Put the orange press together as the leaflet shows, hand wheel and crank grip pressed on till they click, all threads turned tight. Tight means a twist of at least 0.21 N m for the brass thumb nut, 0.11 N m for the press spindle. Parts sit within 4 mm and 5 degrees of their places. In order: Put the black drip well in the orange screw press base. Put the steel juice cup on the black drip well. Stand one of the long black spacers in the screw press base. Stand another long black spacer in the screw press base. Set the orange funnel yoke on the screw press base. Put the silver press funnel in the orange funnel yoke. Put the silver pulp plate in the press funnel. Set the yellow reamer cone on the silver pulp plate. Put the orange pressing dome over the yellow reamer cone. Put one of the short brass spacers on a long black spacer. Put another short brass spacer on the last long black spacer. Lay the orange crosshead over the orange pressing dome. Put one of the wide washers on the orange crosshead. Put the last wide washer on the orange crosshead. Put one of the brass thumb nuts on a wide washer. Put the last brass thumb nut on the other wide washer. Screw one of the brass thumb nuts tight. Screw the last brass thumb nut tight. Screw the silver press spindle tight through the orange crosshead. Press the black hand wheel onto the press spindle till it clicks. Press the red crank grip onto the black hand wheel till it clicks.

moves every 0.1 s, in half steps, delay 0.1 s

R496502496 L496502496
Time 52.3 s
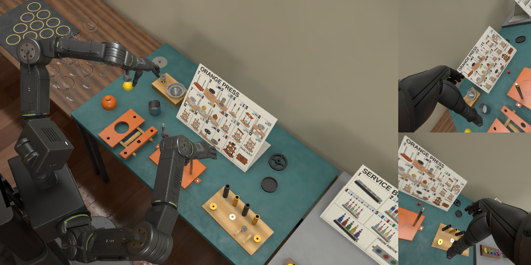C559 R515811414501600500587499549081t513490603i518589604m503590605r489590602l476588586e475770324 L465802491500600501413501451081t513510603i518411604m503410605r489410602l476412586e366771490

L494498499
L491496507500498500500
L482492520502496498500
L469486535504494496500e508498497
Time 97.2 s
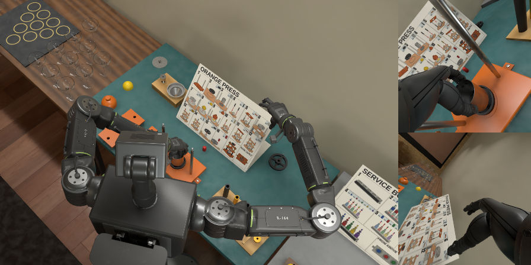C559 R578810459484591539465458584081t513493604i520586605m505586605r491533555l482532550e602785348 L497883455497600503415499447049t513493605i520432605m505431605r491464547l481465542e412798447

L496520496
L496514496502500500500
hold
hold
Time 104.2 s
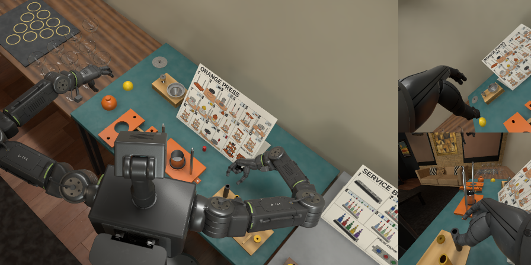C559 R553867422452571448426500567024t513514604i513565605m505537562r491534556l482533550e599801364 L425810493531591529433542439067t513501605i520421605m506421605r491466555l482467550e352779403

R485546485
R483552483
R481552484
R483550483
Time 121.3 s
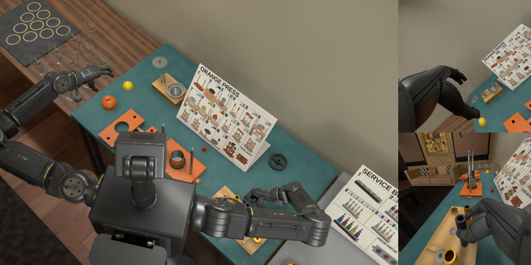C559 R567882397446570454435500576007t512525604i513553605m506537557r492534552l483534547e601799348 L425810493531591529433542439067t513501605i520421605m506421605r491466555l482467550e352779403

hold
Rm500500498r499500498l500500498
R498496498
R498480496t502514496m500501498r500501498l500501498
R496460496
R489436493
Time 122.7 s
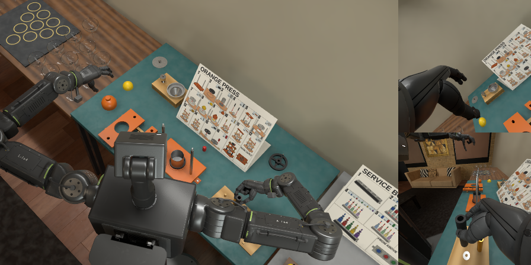C559 R553853395446571455436500577008t512525604i513553605m506538553r491535547l482535543e601784334 L425810492531590529433543439067t513501605i520421605m506421605r491466555l482467550e352779403

R424396575
R427398581
R429398584
R431400588
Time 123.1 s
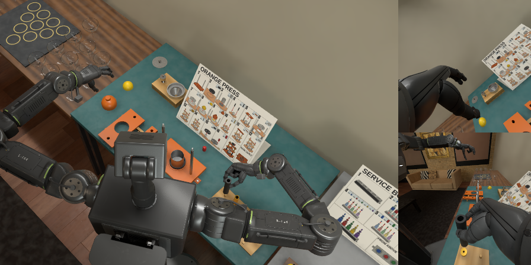C559 R542837405446571454436500577008t512525604i513553605m506538553r491535547l482535543e602786340 L425810493531591529433542439067t513501605i520421605m506421605r491466555l482467550e352779403

R434400592e499528606
R438404596502502502500e494520613
R436410598
R424430599
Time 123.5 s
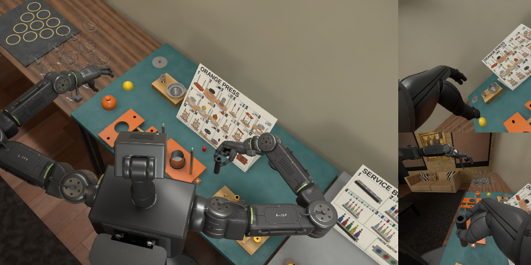C559 R533822419446571454436500577008t512525604i513553605m506538553r491535547l482535543e602791354 L425810493531591529433542439067t513501605i520421605m506421605r491466555l482467550e352779403

R412456596
R401492589
R400522575
R420544553e464528577
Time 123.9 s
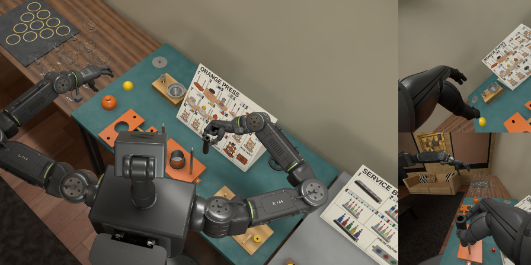C559 R521813435445570455436500577008t512525604i513553605m506538553r491535547l482535543e598793373 L425810493531591529433542439067t513501605i520421605m506421605r491466555l482467550e352779403

R446554531e476528544
R473544512e488520519
Re495514506
hold
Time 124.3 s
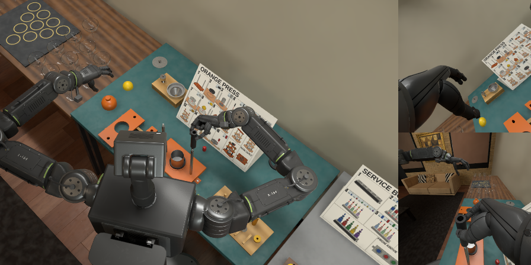C559 R512820442445570455436500577008t512525604i513553605m506538553r491535547l482535543e593796383 L424810493531591529433542439067t513501605i520421605m506421605r491466555l482467550e352779403

R496506498
Rt503514496r500501500
hold
hold
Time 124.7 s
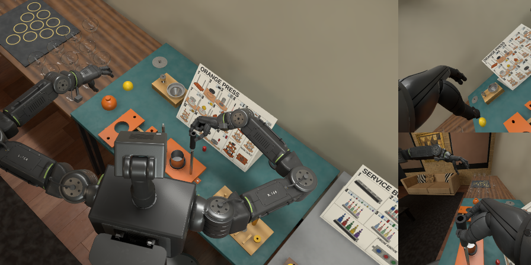C559 R511821442445570455436499577008t512525604i513553605m506538553r491536547l482535542e593797383 L425810493531591529433542439067t513501605i520421605m506421605r491466555l482467550e352780403

hold
hold
R498510498
R498520498500498500500
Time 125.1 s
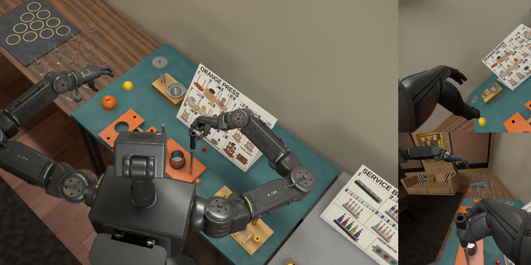C559 R511821442445570455436499577008t513525604i513553605m506538553r491536547l482535542e593797383 L425810493531591529433542439067t513501605i520421605m506421605r491466555l482467550e352780403

R498528498
R498530498
R496530498500500500500
R496530496
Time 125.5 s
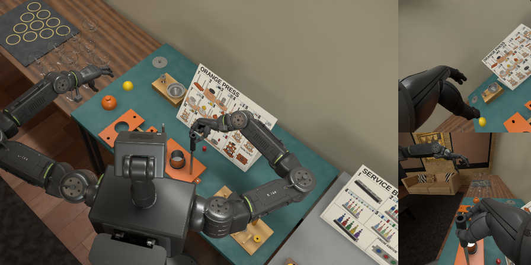C559 R512825442445570455436499576008t513525604i513553605m506538553r491536547l482535542e593798383 L425810493531591529433542439067t513501605i520421605m506421605r491466555l482467550e352780403

R496534496
R496538496
R498556498
R498574498
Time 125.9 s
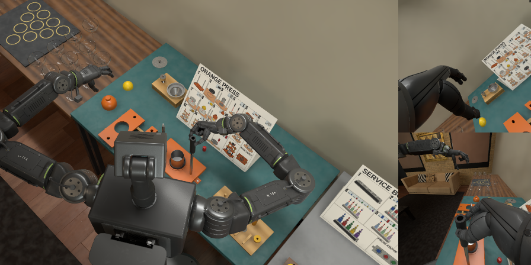C559 R511830442445570455436499577008t513525604i513553605m506538553r491536547l482535542e593801383 L425810493531591529433542439067t513501605i520421605m506421605r491466555l482467550e352780403

R498590498e490536499
R496600496e486540501
R496604496e484542501
R496604496e482546502
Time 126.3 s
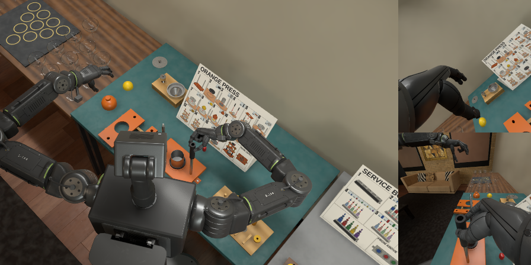C559 R511843442445570455436499576008t513525604i513553605m506538553r491536547l482535542e591805382 L425810493531591529433542439067t513501605i520421605m506421605r491466555l482467550e352780403

R498606496e478550502
R498606496e476550504
R496606496
R496606496
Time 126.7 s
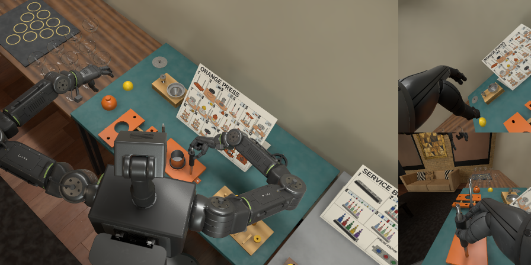C559 R511859442445570454435499576008t513525604i513553605m506538553r491536547l482535542e589812383 L425810493531591529433542439067t513501605i520421605m506421605r491466555l482467550e352779403

R496602496
R498596496
R498576496
R498556496
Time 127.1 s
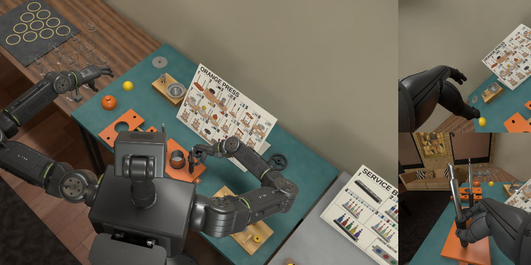C559 R511875442445570454436499576008t513525604i513553605m506538553r491536547l482535542e585820383 L425810493531591529433542439067t513501605i520421605m506421605r491466555l482467550e352779403

R498534496
Rt501513496
hold
hold
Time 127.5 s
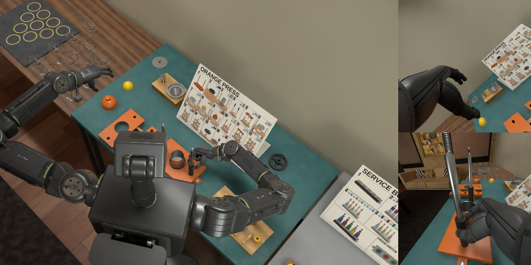C559 R511880442445570455436499577008t513525604i513553605m506538553r491536547l482535542e582823383 L425810493531591529433542439067t513501605i520421605m506421605r491466555l482467550e352779403

hold
R498498498500500500500t501510498i502490497
Rt500503499i500496499
Rt500499500i500501500
Rt500499500i500501500
Rt500499500i500502500
Rt500498500i500502500
Rt500495500i500506500m500500501r500499501l500499501
Rm500499505r500500503
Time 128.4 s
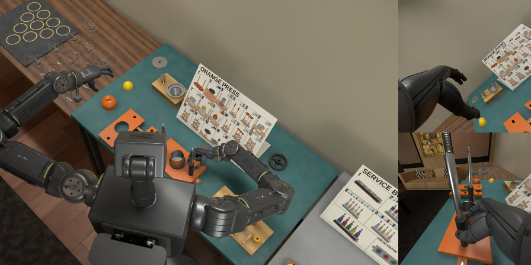C559 R511880442445570455436499577012t512522604i513556605m506538553r491536547l482535542e582823383 L425810493531591529433542439067t513501605i520421605m506421605r491466555l482467550e352779403

Rr500498505l500498504
Rm499500505r500499503
R498496498m499500505r500498503l501499505 L496504498t500503500i500497500m500497500
R504484506r500499503 L494522497496500500500t500508500i500491500m500491500
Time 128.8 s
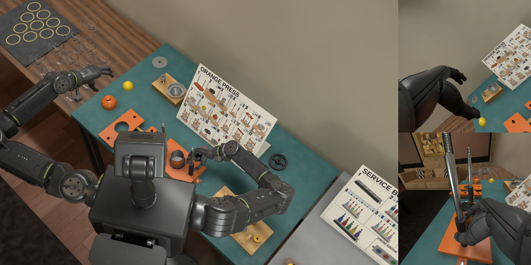C559 R511880442445570455436499577018t512518604i513561605m506537558r491534551l482533546e582823383 L425810493531591529433542439067t513501605i520421605m506421605r491466555l482467550e352779403

R515468513l501500503 L492546497492502503500
R526452520m500500501e511474511 L490582495484504505500
R536438523504502498500m500500501r500500502l500500501 L487612493478504506500
R554424523513508493500 L485634491474506506500t500501500
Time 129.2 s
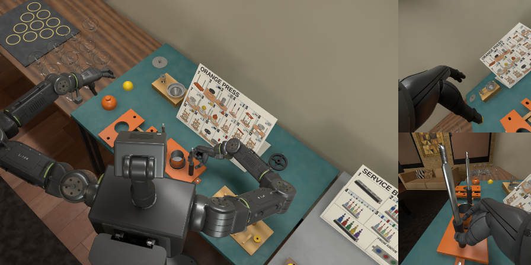C559 R513877443445570455436499577019t512518604i513561605m505536562r492533554l482533550e583822383 L424815492531592525432540438081t513508604i520413605m506413606r491466555l482467550e352780404

R574408522523514490500 L483644489473506508500
R590398518531520485500 L483650487473506508500e533512557
R600390516537522483500 L483650487471506509500e538516565
R604388515538524481500 L483652487471506509500e544522566
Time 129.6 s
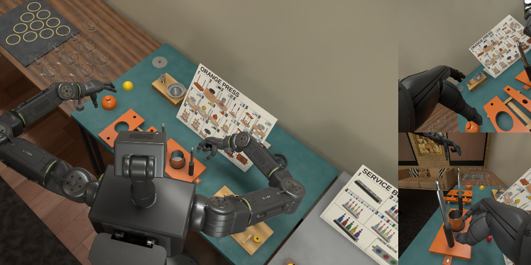C559 R524864448446576465440494580019t512518604i513561605m505536562r492533556l482533550e590813379 L422836491528595511429528435081t513509604i520413605m506413605r491466555l482467550e355782408

R604388515538524479500 L483652489471506511500e548540568
R604388515538524479500 L483654489473506510500
R604386515538524477500 L483654489473506510500
R604388515538524477500 L485652489473506508500
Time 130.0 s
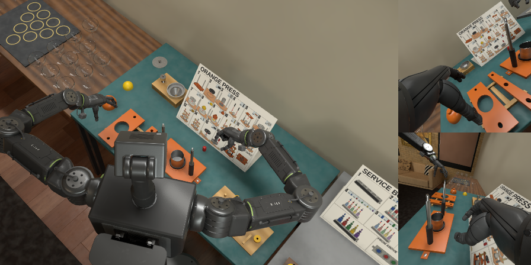C559 R540848451451587488449483585019t512518604i513561605m505536562r492533556l482533550e598802368 L420859489523597495426515434081t513509604i520413605m506413605r491466555l482467550e360787417

R604386515538524475500 L485644489475506508500e563584553
R604388515538524475500 L489624491482504506500e558582541
R602388515536524475500 L491598491488502505500e546570526
R600392516536524475500 L495562492
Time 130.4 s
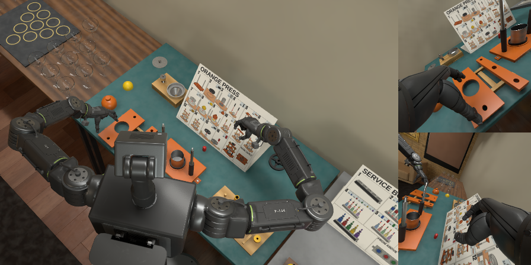C559 R557831455463592512458472586019t512518604i513561605m505536562r492533556l482533550e601793357 L418881487519596481423502436081t513509604i520413605m506413605r491466555l482467550e367799423

R596396514534522475500 L496534494
R581412511530520477500
R563430509523516482500
R539456505515510489500
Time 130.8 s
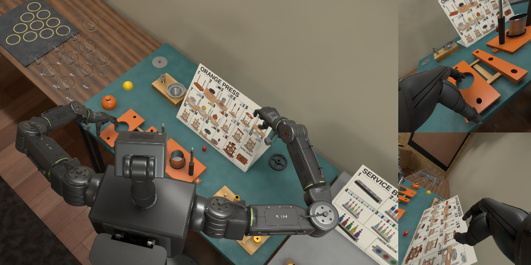C559 R573815458477592532463461585019t512518604i513561605m505536562r492533556l482533550e602788350 L417888487518596479423500436081t513509604i520413605m506413605r491466555l482467550e370804424

R516476503507506493500
hold
hold
hold
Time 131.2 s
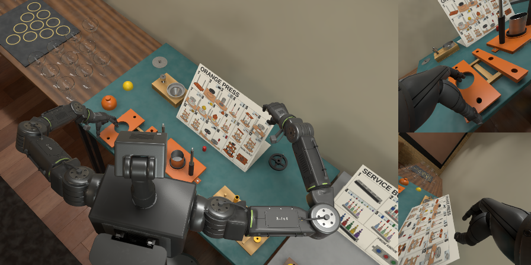C559 R578810459483591539465458584019t512518604i513561605m505536562r492533556l482533550e602787349 L417888487518596479423500436081t513509604i520413605m506413605r491466555l482467550e370804424

hold
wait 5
L500516498
L502532498500502500500
L502546498
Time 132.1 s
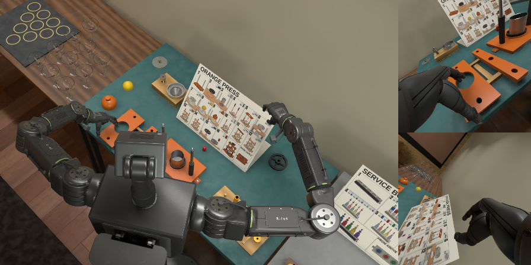C559 R578810459484591539465458584019t512518604i513561605m505536562r492533556l482533550e602787349 L417889487517596479423500436081t513509604i520413605m506413605r491466555l482467550e370804424

L502552498e535550509
L502550498e535552507
L500546496
L498532496
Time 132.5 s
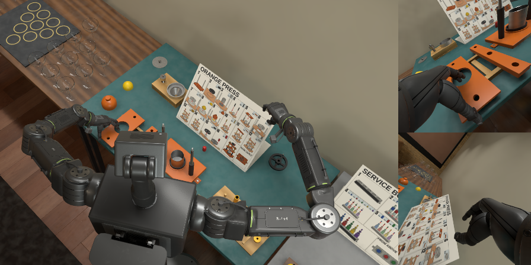C559 R578810459484591539465458584019t512518604i513561605m505536562r492533556l482533550e602787349 L418896487517596478423500437081t513509604i520413605m506413605r491466555l482467550e373810425

hold
hold
hold
hold
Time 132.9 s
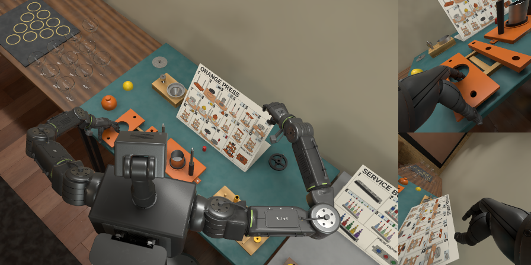C559 R578810459484591539465458584019t512518604i513561605m505536562r492533556l482533550e602787349 L418899487517596478423500437081t513509604i520413605m506413605r491466555l482467550e375814425

Lt500497501i500504501m500502500
Lt500495501i500507501m500504500
Lm500504500
Lt500495500i500504500m500504500
Lt499496500i500503500m500505500
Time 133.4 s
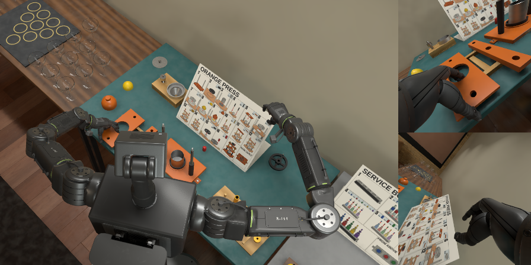C559 R578810459484591539465458584019t512518604i513561605m505536562r492533556l482533550e602787349 L418900487517596479423500437074t513504605i520419606m506416605r491466555l482467550e375814425

Li500503500
Lt500496500i500503500m500505500
Li500503500m500505500
Lt500501500i500498500m500505500
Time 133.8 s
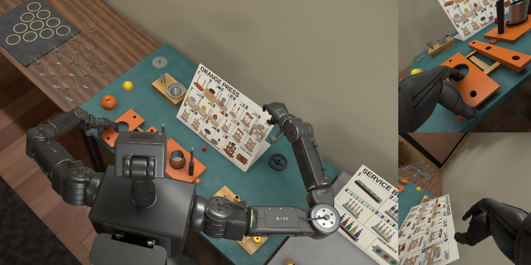C559 R578810459484591539465458584019t512518604i513561605m505536562r492533556l482533550e602787349 L418900487517596479423500437066t513500605i520422606m505422605r491466555l482467550e375814425

Lt500502500m500505500
Lm500505500
Li500499500m500505500
Li500499500m500500499
Lt500488501i499505500m500505499r500500499
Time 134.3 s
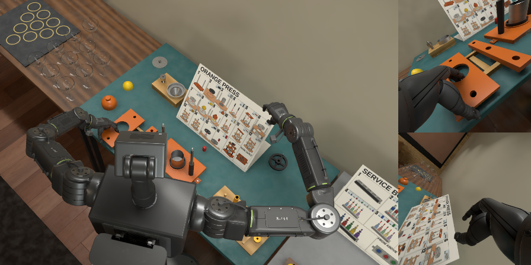C559 R578810459484591539465458584019t512518604i513561605m505536562r492533556l482533550e602787349 L418900487517596479423500437066t513502605i520420606m505428606r491466555l482467550e375814425

L498502496t501476500i499511501m500510498r500500498l501500498
Lt501468497i499515500m500515497
Lr500500498
Lt501471496i499516499m500516496r500500498l501500498
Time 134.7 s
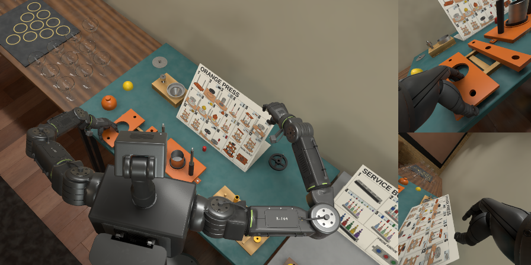C559 R578810459484591539465458584019t512518604i513561605m505536562r492533556l482533550e602787349 L418900486517596478423499437057t513496605i520423606m505430605r491466553l482467548e375814425

Li499516500r500500498
Lr500500498l500500498
Li499516500m500511498r500500498l500500498
hold
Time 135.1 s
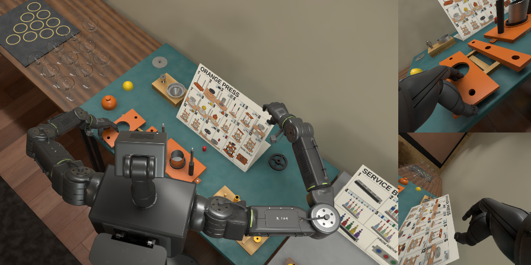C559 R578810459484591539465458584019t512518604i513561605m505536562r492533556l482533550e602787348 L418900486517596478423499437053t513494605i520423605m505434604r491466551l482467546e375814425

Lr500499498l500499498
hold
hold
L498498500r500499498l500499499
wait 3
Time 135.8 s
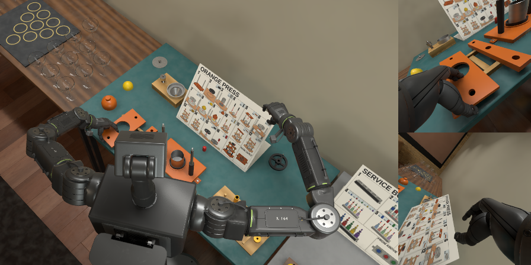C559 R578810459484591539465458584019t512518604i513561605m505536562r492533556l482533550e602787348 L418900487517596478423499437053t512494605i520423605m505434604r492465547l482465543e375814425

L498480498
L498464498
L496448498
L496446498
